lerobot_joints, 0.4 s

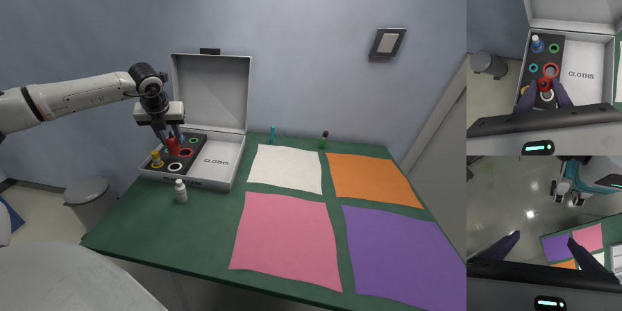R joints -10 146 44 79 146 -114 31, 345 -274 473, 0 0 -100, 0 100 0, 128. L joints 118 84 -116 96 -109 76 56, 481 585 126, 33 30 -89, 67 -74 0, 41. Torso joints 310. Base. Head 38 36. Camera 139 54 494, 64 50 -59, 61 -79 0
{"right_j1.pos": -9.9, "right_j2.pos": 146.3, "right_j3.pos": 44.5, "right_j4.pos": 79.1, "right_j5.pos": 145.9, "right_j6.pos": -114.1, "right_j7.pos": 30.9, "right_grip.pos": 100, "left_j1.pos": 117.6, "left_j2.pos": 84.2, "left_j3.pos": -115.9, "left_j4.pos": 96.4, "left_j5.pos": -109.2, "left_j6.pos": 75.9, "left_j7.pos": 56.3, "left_grip.pos": 32, "t1.pos": 309.6, "forward.pos": 0.0, "left.pos": 0.0, "turn_left.pos": 0.0, "pan.pos": 37.9, "tilt.pos": 36.0}

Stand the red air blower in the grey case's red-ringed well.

{"right_j1.pos": -9.9, "right_j2.pos": 146.3, "right_j3.pos": 44.4, "right_j4.pos": 79.3, "right_j5.pos": 146.0, "right_j6.pos": -114.0, "right_j7.pos": 31.0, "right_grip.pos": 100, "left_j1.pos": 116.6, "left_j2.pos": 74.4, "left_j3.pos": -122.0, "left_j4.pos": 82.5, "left_j5.pos": -103.6, "left_j6.pos": 66.9, "left_j7.pos": 52.0, "left_grip.pos": 30, "t1.pos": 310.2, "forward.pos": -0.2, "left.pos": 0.0, "turn_left.pos": 0.0, "pan.pos": 37.8, "tilt.pos": 35.9}
